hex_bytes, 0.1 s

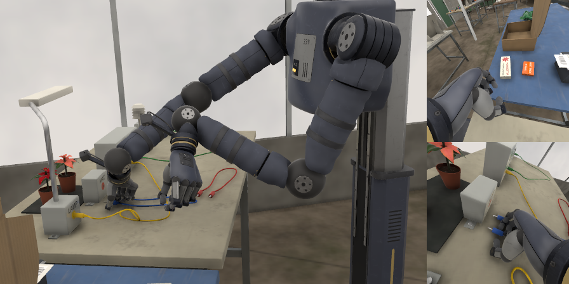R -330 575 1398, -32 95 7, 21 0 98, 13, tips 17 27 106, 17 67 108, 6 43 74, -10 40 66, -21 39 59. L -129 437 1036, -40 90 -15, -36 0 93, 13, tips 17 -28 106, 17 -67 108, 7 -44 74, -10 -40 66, -21 -40 59. Base. Camera 571, -1 27 96, 100 4 0

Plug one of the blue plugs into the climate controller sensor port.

800800800800800800DD0800800800800800800800800800800800800800800800800800800800800800DF0800800800800800800800800800800800800800800800800800800
